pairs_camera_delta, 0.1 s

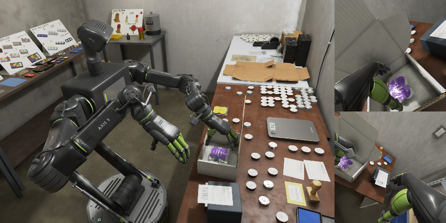R 7 129 771, 8 84 54, 92 15 -37, 96, tips 15 -12 123, 21 106 124, 4 106 125, -13 107 122, -28 104 102. L 225 143 1003, 11 84 53, -93 -10 34, 96, tips 15 9 124, 21 -102 125, 4 -103 125, -13 -103 122, -28 -101 104. Base. Camera 761, -8 -84 -54

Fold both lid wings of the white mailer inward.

R: position x=+15 y=-6 z=+0 rotation rx=+0.7 ry=-0.1 rz=-0.4 grip=-16 thumb thumb_x=+0 thumb_y=+12 thumb_z=+1 index index_x=+0 index_y=-13 index_z=+1 middle middle_x=+0 middle_y=-12 middle_z=+0 ring ring_x=+0 ring_y=-13 ring_z=+0 little little_x=+0 little_y=-9 little_z=+5 | L: position x=-1 y=-44 z=-11 rotation rx=-1.3 ry=-0.3 rz=+0.6 grip=-24 thumb thumb_x=+0 thumb_y=-14 thumb_z=+0 index index_x=+0 index_y=+12 index_z=+0 middle middle_x=+0 middle_y=+12 middle_z=+0 ring ring_x=+0 ring_y=+11 ring_z=+0 little little_x=+0 little_y=+10 little_z=+5 | base forward=+0 left=+0 turn_left=+0.0
